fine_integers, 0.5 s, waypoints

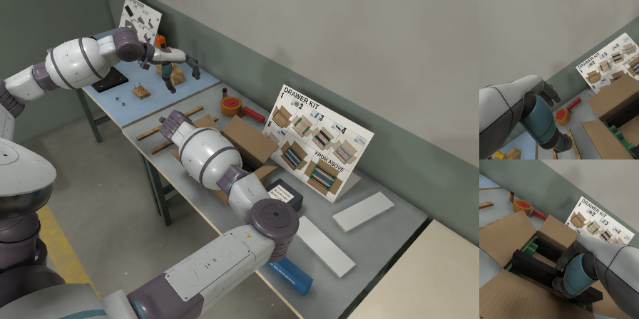R 693 258 143, 2 1 -100, 100 -4 2, 10, tips 22 43 152, 30 73 154, 6 74 154. L 761 481 331, 25 -5 -97, -96 11 -25, 84, tips 21 -6 153, 30 -110 155, 6 -110 154. Base. Camera 204 -479 1009, 46 53 -71, 75 -66 0
69265,25774,14338,22660,21729,358,1004,2166,4269,15245,3012,7273,15385,550,7353,15387,76087,48102,33140,-19780,22169,-3029,8413,2148,-569,15309,2999,-11035,15453,570,-11009,15423,0,0,0

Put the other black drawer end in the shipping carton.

69302,25423,13796,22888,21946,808,0,2643,6874,14246,2933,5549,14689,609,6428,14974,76103,48105,33164,-19781,22170,-3030,8442,2161,-590,15310,2995,-11085,15451,572,-11000,15421,-4,-13,-1
